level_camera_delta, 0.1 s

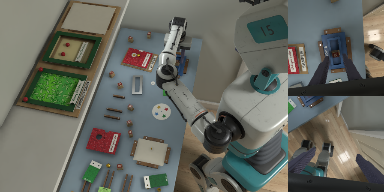R 407 1043 896, 0 100 0, 78 0 63, 128. L 99 1255 970, 0 100 0, 97 0 -24, 42. Base. Camera 1313, -5 86 51, 100 6 0

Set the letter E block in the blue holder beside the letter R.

R500500500 L489477477500498500500 B500500500
